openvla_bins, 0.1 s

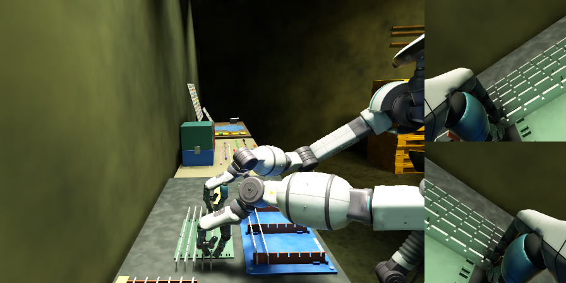R 8 287 1192, -7 97 21, -100 -8 1, 1, tips 21 42 153, 24 74 155, 9 54 93. L -1 353 876, -8 98 21, 100 8 -2, 0, tips 22 -43 153, 24 -73 155, 9 -54 93. Base. Camera 558, -4 -98 -20

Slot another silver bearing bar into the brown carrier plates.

128 129 129 128 128 128 2 128 128 128 128 128 128 128 128 128 128 129 128 128 128 128 0 128 128 128 128 128 128 128 128 128 128 128 128
